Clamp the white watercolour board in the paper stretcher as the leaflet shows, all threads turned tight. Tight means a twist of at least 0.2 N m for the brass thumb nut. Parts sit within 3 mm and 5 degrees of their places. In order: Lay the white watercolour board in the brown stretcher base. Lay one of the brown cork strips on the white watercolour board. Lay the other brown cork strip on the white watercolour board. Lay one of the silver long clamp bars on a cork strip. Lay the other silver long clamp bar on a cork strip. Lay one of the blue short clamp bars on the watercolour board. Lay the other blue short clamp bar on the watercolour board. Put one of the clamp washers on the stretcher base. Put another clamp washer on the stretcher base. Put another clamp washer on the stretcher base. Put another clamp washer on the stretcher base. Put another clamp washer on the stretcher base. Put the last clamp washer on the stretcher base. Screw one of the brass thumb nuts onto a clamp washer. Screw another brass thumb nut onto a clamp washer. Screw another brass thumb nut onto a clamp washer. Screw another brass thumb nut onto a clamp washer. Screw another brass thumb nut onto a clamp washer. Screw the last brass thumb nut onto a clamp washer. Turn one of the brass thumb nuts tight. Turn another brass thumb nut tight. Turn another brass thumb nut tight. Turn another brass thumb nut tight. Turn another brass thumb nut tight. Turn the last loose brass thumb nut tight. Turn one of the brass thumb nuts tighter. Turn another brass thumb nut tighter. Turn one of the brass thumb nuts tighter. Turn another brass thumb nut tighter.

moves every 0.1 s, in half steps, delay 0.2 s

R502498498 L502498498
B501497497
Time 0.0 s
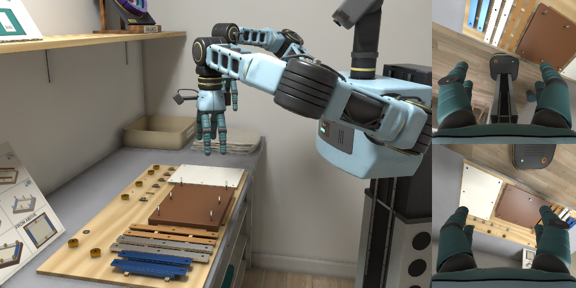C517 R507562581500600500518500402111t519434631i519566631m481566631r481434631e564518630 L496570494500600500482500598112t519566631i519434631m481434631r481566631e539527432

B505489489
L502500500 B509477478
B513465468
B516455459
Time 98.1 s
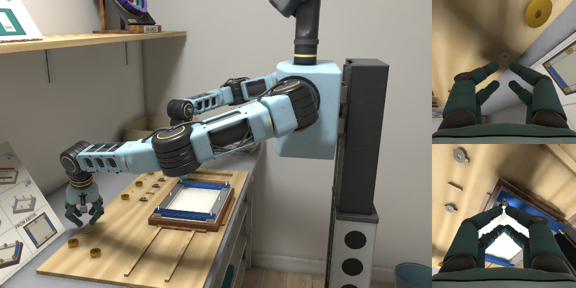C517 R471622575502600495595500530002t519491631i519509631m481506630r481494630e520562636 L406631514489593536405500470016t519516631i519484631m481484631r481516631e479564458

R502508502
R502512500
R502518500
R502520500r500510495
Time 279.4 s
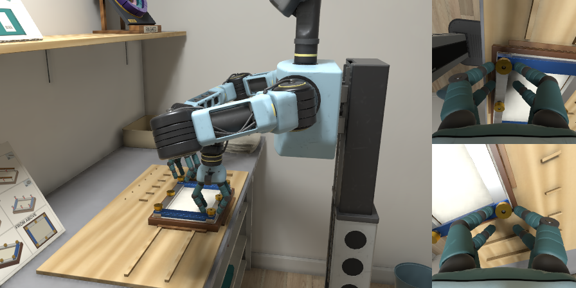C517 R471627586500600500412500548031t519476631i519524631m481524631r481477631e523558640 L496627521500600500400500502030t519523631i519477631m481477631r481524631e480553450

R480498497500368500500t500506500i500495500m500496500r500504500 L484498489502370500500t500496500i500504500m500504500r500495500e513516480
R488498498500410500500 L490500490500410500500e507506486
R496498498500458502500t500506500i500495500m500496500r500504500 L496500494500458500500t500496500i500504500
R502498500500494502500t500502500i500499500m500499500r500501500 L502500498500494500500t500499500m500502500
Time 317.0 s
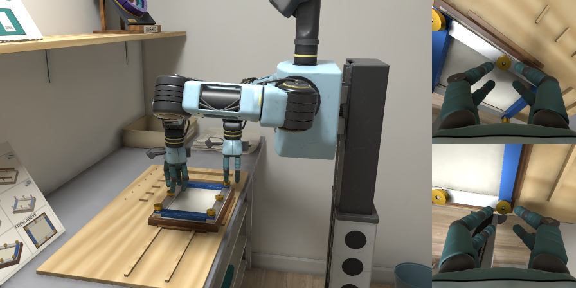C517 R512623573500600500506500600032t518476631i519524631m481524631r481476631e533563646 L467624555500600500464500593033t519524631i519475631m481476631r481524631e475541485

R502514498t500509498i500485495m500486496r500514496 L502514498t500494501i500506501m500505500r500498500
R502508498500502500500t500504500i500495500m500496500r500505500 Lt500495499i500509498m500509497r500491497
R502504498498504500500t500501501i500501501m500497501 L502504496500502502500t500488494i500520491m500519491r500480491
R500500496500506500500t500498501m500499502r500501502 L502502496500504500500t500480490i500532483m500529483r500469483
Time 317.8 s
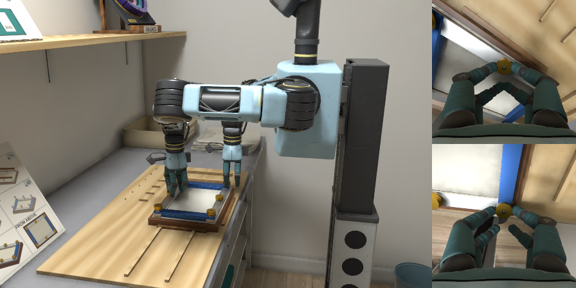C517 R513627572501600500509500600024t518479631i519520631m481515631r481485631e533565645 L467628555501600500465500594019t519517630i519483630m481495626r481505626e475543485

Rm500478485r500522485 L502498496500504500500
R502498496500506500500t500524489m500478486r500522486 L502498496500506500500
R502498496500510500500i500466481 L502498496500512500500
R500498492500534500500 L502500492500536500500
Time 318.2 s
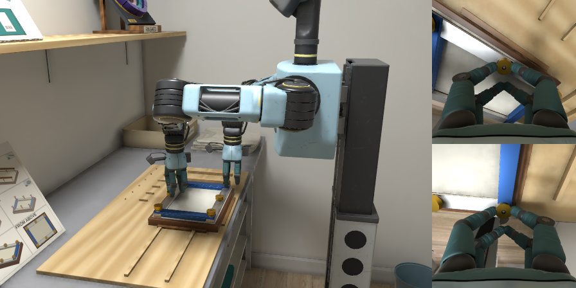C517 R513627572500600500512500599018t518482630i519517631m481506627r481495627e533565645 L467628555501600500468500595018t519517630i519483630m481495626r481505627e475543485

R498498488500560500500 L503500486502566500500
R497498486500580500500 L503500482502588500500
R497498486500582500500 L501498482500596500500e499498486
R496498490500558500500 L497498482500596500500e498498488
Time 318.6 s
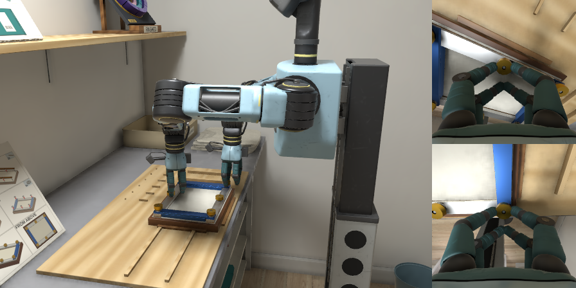C517 R512627571500600500529500596018t518482630i519517631m481506627r481495627e533566644 L467628554501600500487500599018t519517630i519483630m481495626r481505627e475543484

L497500484500592500500e500494490
L496500488500564500500e498502490
R502498496 L498498492500534500500e500502496
hold
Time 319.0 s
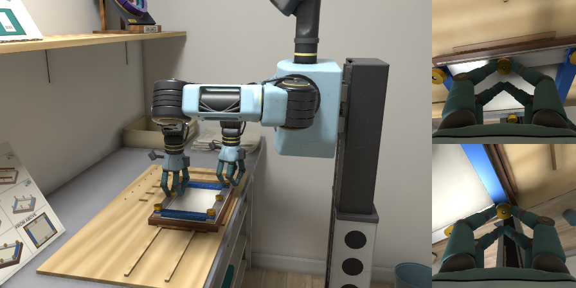C517 R512627570500600500562500579018t517483630i519517631m481506627r481495627e533569643 L467628551501600500543500590018t519517630i519483630m481495626r481505627e475542482

hold
hold
R500498494500524500500 L500500494500522500500
R496498492500544500500 L496500492500542500500
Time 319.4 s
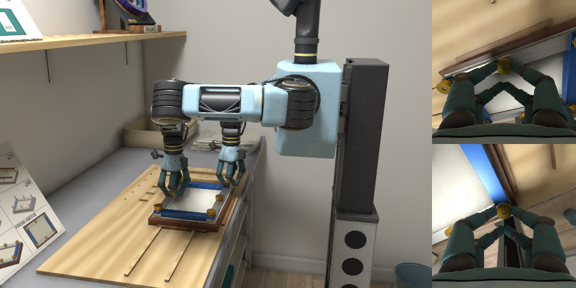C517 R512627570500600500562500578018t517483630i519517631m481506627r481495627e532569643 L467628551501600500555500583018t520517630i519483630m481495626r481505627e475543481

R494498490500560500500 L494500490502558500500
R494498492500564502500 L494498490502562500500
R492498492500564502500t502523490i499465480 L494498490500562500500
R492498492502560500500i499465480 L494500492500560500500
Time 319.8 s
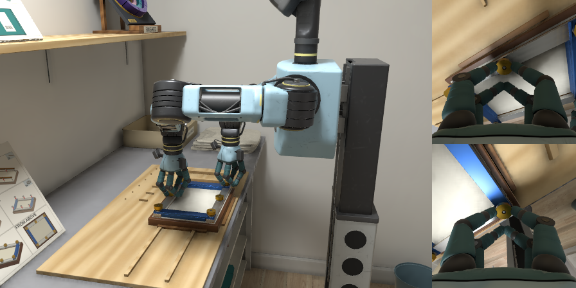C517 R511627569501600500576500565018t517483630i519517631m481506627r481495627e532570642 L466628550501600500570500571019t520517630i519483630m481495626r481505627e474543480

R496498494500544500500i499465480 L496500494500542500500
R498498496i499465480 Li501533482
Ri498465480 Li501533482
Ri498465480 Li502533482
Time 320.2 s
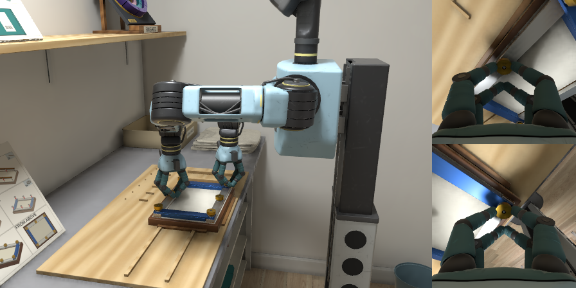C517 R510627568500600500594500535019t518482630i519517631m481506627r481495627e532573641 L465628549501600500590500544019t520517630i519482630m481495626r481505627e474543479

Ri498465480 Li502533482
Rt501518493i499473487m500483491r500517490 Lt499483493i501526488m500516491r500484491
R502498498502496500500t500506498i499490497m500494497r500506497 L502500496500498500500t499494498i501509497m500505497r500494497
R502498498502492500500t500499500i500501500m500501500r500499500 L502500496500494500500t500501500i500499500m500499500r500501500
R502498498500488500500t500497500i500503500m500503500r500497500 L502500498500490500500t500503500i500497500m500497500r500503500
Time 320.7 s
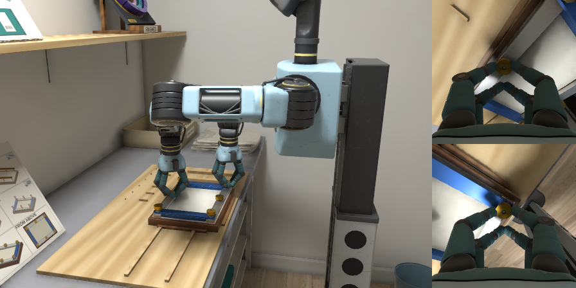C517 R510627568500600499595500532019t518482631i519518631m481506627r481495627e533573641 L465628549501600500591500542020t521518630i519482631m481495626r481505627e474543479

R504498498500488500500t500495500i500505500m500505500r500495500 L504500498500488500500t500504500i500495500m500496500r500505500
R504500498500488500500t501493500i500506499m500512502r500487502 L504498498500486500500t499506500i500494500m500488502r500512502
R504500498500486500500t501496501m500513503r500486503 L504498498500486502500t498506500i500497500m500487503r500513503
R504500500500486502500t501499501i500502500m500511503r500488503 L504498500500486502500t498501500m500488503r500512503
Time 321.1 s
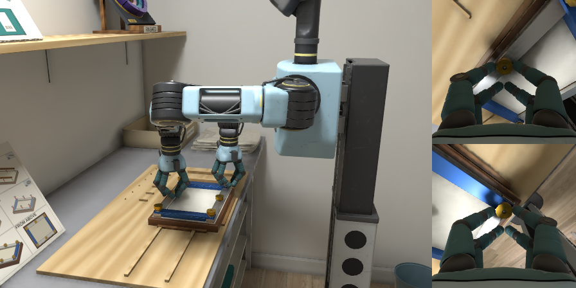C517 R510627568500600500592500539028t517478631i519522631m481510628r481491628e532572641 L465629549501600499588500548028t521522630i519478631m481491627r481509627e474543479

R504496500500486500500t501501500m500507502r500492502 L504496500500486500500m500492502r500508502
R504482500i500499500m500504501 L504484500t500498501m500495502
R496468500500494500500 L504468496500494500500
R470456507500490500500m500502500 L519452483500486500500
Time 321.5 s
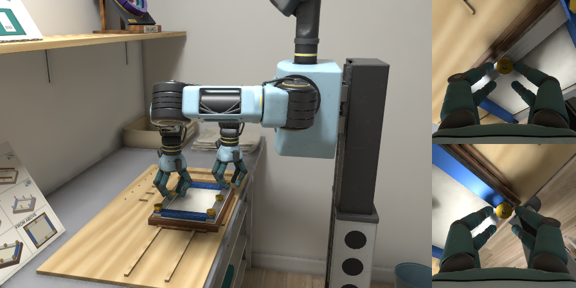C517 R510627569500600500589500546033t519476631i519525631m481522631r481478631e533572641 L465628549500600499583500555033t519525630i519476631m481478630r481522630e474543480

R437456514500482500500r500499500 L537444463500472500500e502456458
R399468524500474500500 L566458439500452500500
R375484529500468502500e466468489 L587478415500436500500
R363494535500464502500e465474483 L602494402500424500500
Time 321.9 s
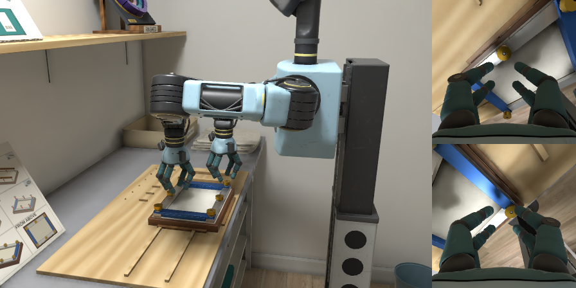C517 R503620570500600499585500553032t519476631i519525631m481524631r481476631e531569642 L469620546500600500577500564032t519524631i519476631m481476631r481523630e474539476

R367498533502464502500e463482477 L608498398500420498500r500501501
R391508528502470502500e467490475 L608500400500422498500
R421516521502480502500 L602502406498426498500
R457518512500488502500 L581510425498440498500
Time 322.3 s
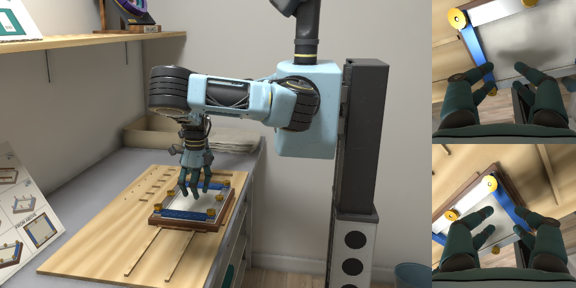C517 R480619576501600500572500570032t519476631i519525631m481524631r481476631e525564639 L486619529499600501541500591032t519524631i519476631m481476631r481524631e476533462

R482516505 L560516446498458498500
L535518471498476498500
L517516487
L504510496
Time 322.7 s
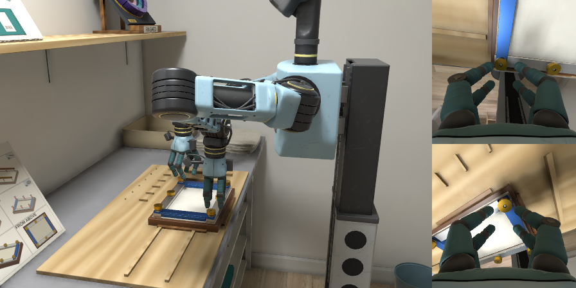C517 R472622578501600500566500575032t519476631i519525631m481524631r481476631e522564636 L499620517500600501509499600032t519524631i519476631m481476631r481524631e479533451

hold
hold
hold
hold
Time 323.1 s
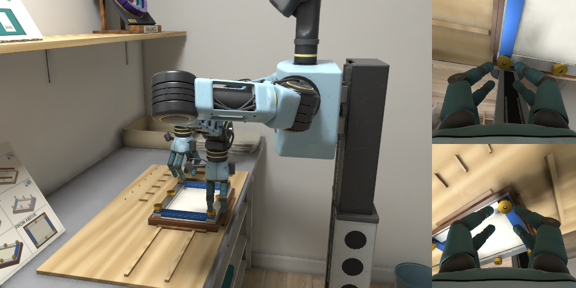C517 R472622578500600500566500575032t519476631i519525631m481524631r481476631e522564636 L500622516500600500506500600032t519524631i519476631m481476631r481524631e479534450

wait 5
L502500502
hold
hold
hold
R506506502500494502500 L504506498500502500500
R508512502502490502500 L504512498500504500500
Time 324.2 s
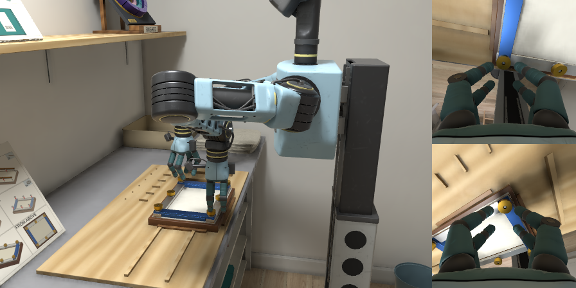C517 R472622578500600500567500575032t519476631i519525631m481524631r481476631e522564636 L500622517500600500506500600032t519524631i519476631m481476631r481524631e479534451

R506520502502490500500 L504520498
R504522500500494500500t500506500i500494500m500494500r500506500 L502522500t500493500i500505501m500506500r500493500
R502520500t500503499i500497499m500497499r500503499 L502520500t500497499i500503500m500504499r500496499
R502514500t500509497i500486496m500486496r500515496 L502514500t500490497i500514496m500515495r500484495
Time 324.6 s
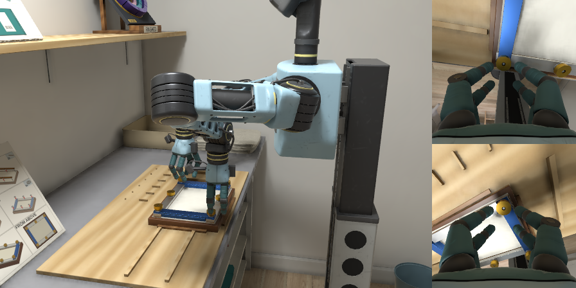C517 R473625578500600500563500578032t519476631i519524631m481524631r481476631e522565637 L500625516500600500508500600032t519524631i519476631m481476631r481524631e479535451

Rt500504500i500496500m500496500r500505500 L502508498502502502500t500495500i500501500m500505500r500494500
R502502500500504500500t500498501i500502501 Lt500501501
Rm500500502r500501502 L502502498500504500500m500500502r500500502
R502502498500506500500m500498501 L500502498500506500500t500494498i500508498m500505499r500495498
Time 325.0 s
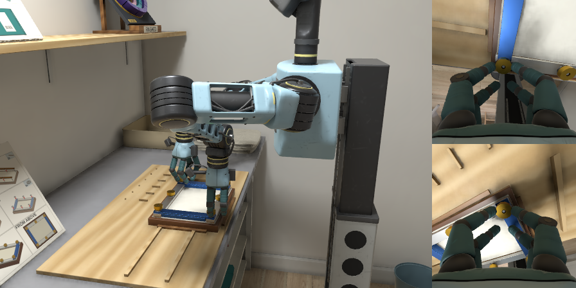C517 R473627579500600500563500578022t519481630i519519630m481516630r481485630e522566637 L500627516500600500508500600023t519519631i519479631m481486630r481514630e478537452

R500500498500506500500t500504499i500495499m500496499r500504499 L500500500500506500500t500485494i500522492m500519492r500481491
Rt500513496i500481493m500483493r500517492 L502498500500506500500t500477490i500532484m500528484r500471483
R502498498500504500500t500521491i500469485m500473485r500528484 L502498498t500477489i500534482m500525484r500475484
R502498498500504500500t500522490i500467483m500473484r500527483 L502498498500504500500i500535481
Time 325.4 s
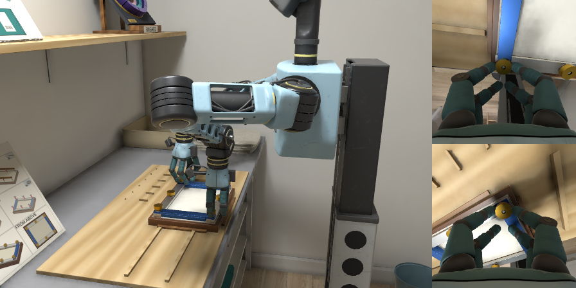C517 R473627578500600500565500576022t519481631i519519631m481514630r481487631e522566636 L500627516500600500512500599021t519518630i519480631m481493628r481505627e478537452

R502498498500506500500t500522490i500467482r500522486 L500498498500504500500t500478490m500522486
R500498498500512500500 L502498498500508502500
R498498496500538502500 L500498496500524502500
R494498494500562502500 L500498492500544500500e502486500
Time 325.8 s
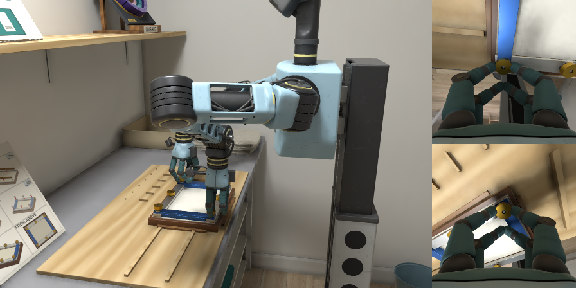C517 R472627578500600500567500574018t519483630i519517630m481506627r481496627e522566636 L500627516500600500515500599020t519517630i519481631m481494627r481504627e478537452

R494498494500558500500 L498498490500558500500e502480496
L498498490500560500500t500483493i500526488m500515492r500486492
L500498494500542500500t499487495i500521491m500510495r500490495
L502498496500522500500t499484494i500524489m500513493r500487493
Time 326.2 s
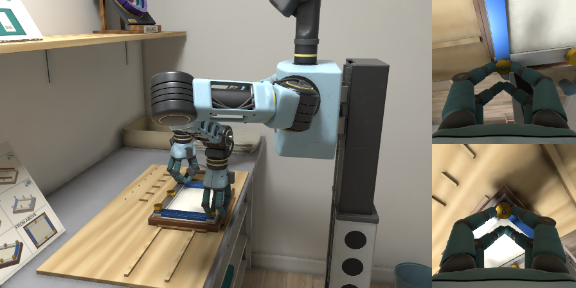C517 R471627577500600500586500551019t517482630i519518630m481506627r481496627e522567635 L500627515500600500540500592018t519517630i519482631m481494627r481504627e478535452

Lt499482493i500528487m500517491r500484491
Lt499480491i500531484m500520488r500481488
Lt499478490i500534481m500522486r500478486
L500498498502506500500i500533481r500479486
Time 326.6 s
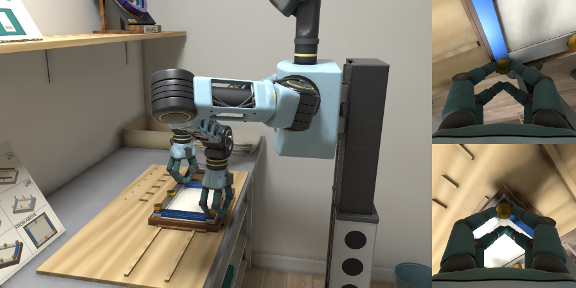C517 R471627577500600500586500550019t517483630i519518631m481506627r481496627e522567635 L500627514500600500552500586019t520516630i519482631m481494628r481505627e479534452

L500498496502524500500
L496498494500546500500i500533482r500479487
L494498492500562500500
Ri499466481 L494500492500566500500e505506486
Ri499466481 L496500494500548500500e505514486
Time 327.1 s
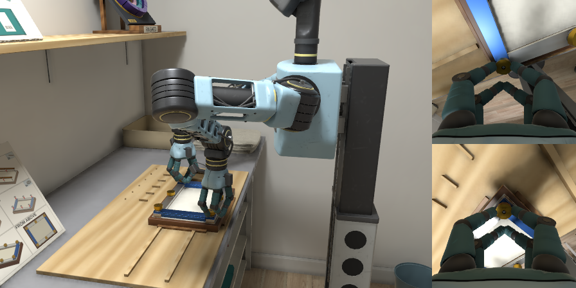C517 R471627577500600500586500550019t517483630i519518631m481506627r481496627e522567635 L499627514500600500561499579019t520517630i519482631m481494627r481504627e479534451

Ri498466481
Ri498466481
Ri498466481
Ri498466481
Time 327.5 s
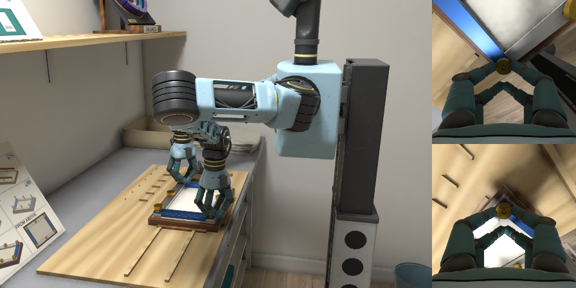C517 R471627577500600500586500550019t517483630i519518631m481506627r481496627e522567635 L498627513501600500581500558019t520517630i519481631m481494627r481504627e480535449

Ri498466481 Lt499484494i501526488m500516491r500484491
Ri498466481 L504498498500498500500t499494498i500509497m500506497r500494497
Ri498466481 L504498500500492500500t500501500i500499500m500499500r500501500
Ri497466481 L506500500500488500500t500503500i500497500m500497500r500503500
Ri497466481 L506500500500488500500t500505500i500496500m500496500r500505500
Ri497466481 L504500500502488502500t499507500i500494500m500488502r500513502
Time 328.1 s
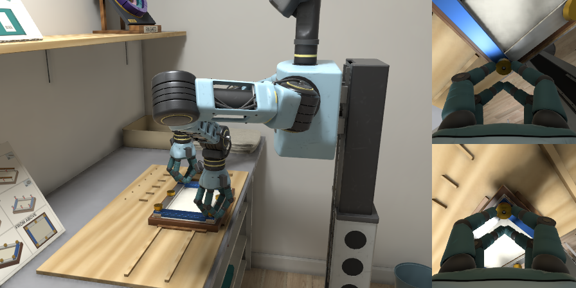C517 R471627577500600500586500550019t517483630i519518631m481506627r481496627e522567635 L498627513501600500581500559022t521518631i519480631m481493628r481505627e480535449

Ri497466481 L504500500500486502500t498504500m500487502r500514503
Ri497466481 L504500500500486500500i500499500m500489502r500512503
Ri497466481 L504498500500486500500m500493502r500508502
Ri497466481 L502486500i500502500m500496501
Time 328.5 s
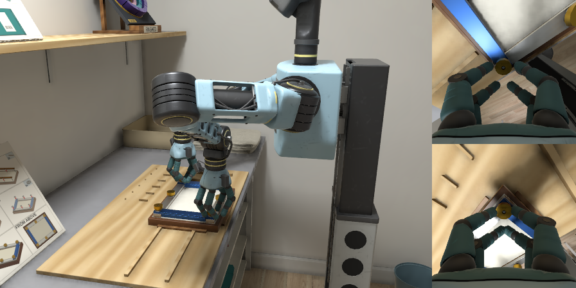C517 R471627577500600500586500550019t517483630i519518631m481506627r481496627e522567635 L499627513500600500576500565034t520524631i519474631m481484629r481516629e480535449

Ri496466481 L502474502
Ri496466481 L505458516500500500500m500498500r500502500
Ri496466481 L511452538500504500500
Rt502521491i496466481 L515464571500508500500
